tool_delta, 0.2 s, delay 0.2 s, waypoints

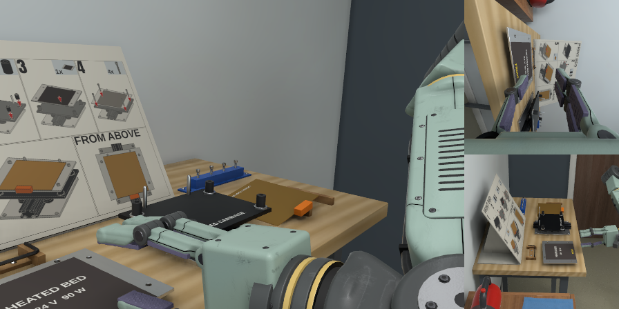R -70 174 344, -80 15 58, -12 -99 9, 50. Base. Camera 259, 1 21 98, 100 -5 0

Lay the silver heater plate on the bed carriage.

R503483512499501500500 B500499500
